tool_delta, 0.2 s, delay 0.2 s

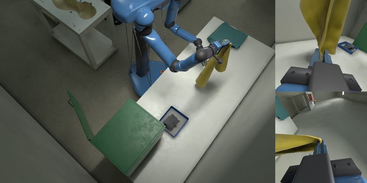R 543 1126 830, 85 12 52, 10 -99 6, 3. L 539 1608 958, 18 11 -98, -98 0 -18, 18. Base. Camera 2608, -3 92 40, 100 3 0

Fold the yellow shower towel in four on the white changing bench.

R500500500500500500497 L501500500500500500489 B500500500
